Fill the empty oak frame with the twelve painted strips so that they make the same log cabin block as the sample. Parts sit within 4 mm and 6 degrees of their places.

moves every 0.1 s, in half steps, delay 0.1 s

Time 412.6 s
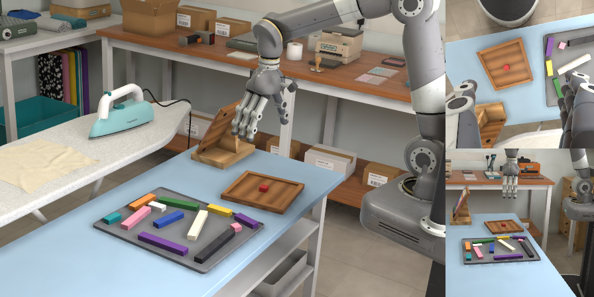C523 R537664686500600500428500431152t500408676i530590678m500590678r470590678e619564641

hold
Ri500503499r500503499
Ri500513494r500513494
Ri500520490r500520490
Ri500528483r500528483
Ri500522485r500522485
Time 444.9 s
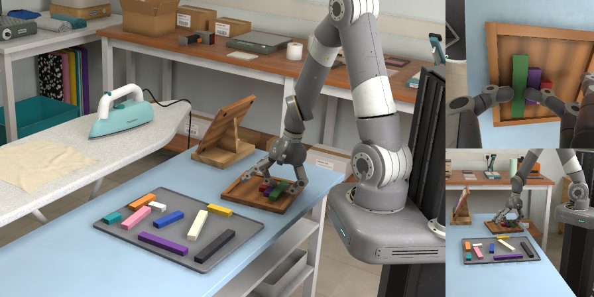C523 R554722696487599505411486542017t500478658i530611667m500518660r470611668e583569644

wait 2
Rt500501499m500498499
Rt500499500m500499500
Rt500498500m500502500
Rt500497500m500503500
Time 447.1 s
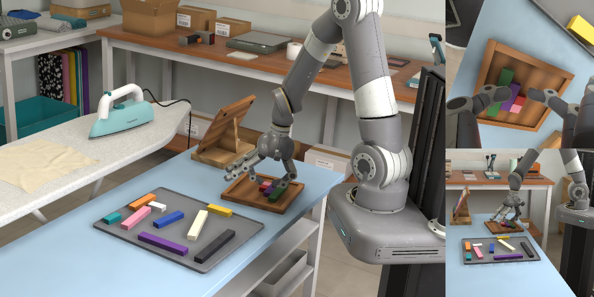C523 R540715688487599501401487501025t500474658i530622659m500523660r470623658e583567638

R403502438498412499500
R403504438497412501500
R406510441497416501500
R415518446499422502500
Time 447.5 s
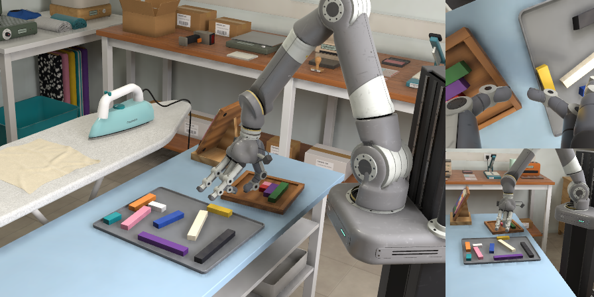C523 R519715674490599492422487439025t500474658i530622659m500523660r470623659e576569640

R434520457499440502500
R460514474499464502500
R482506490499484502500
R495502496
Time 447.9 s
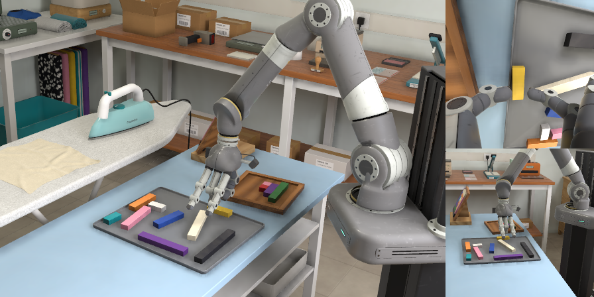C523 R507719666494599488451487414025t500474658i530622659m500523660r470623659e568574644

hold
hold
hold
R502510501
R502520501
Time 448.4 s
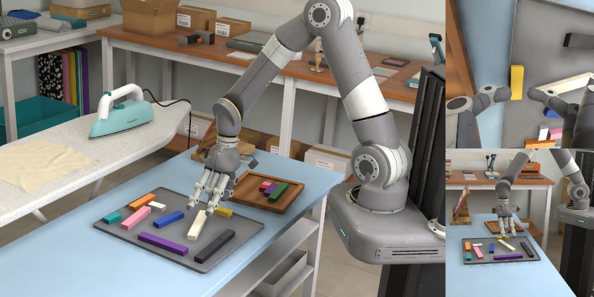C523 R506719666493599488452486413025t500474658i530622659m500523660r470623659e567574645

R501524503
R500522500
R500516500
R500510500
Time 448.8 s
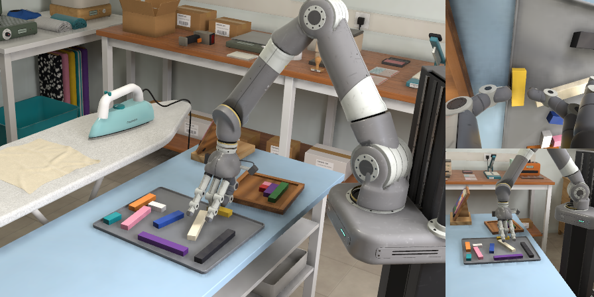C523 R507724666493599488452486414025t500474658i530622659m500523660r470623659e565577647

hold
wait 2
Rt500505500i500503498m500495500r500502498
hold
Rm500495500
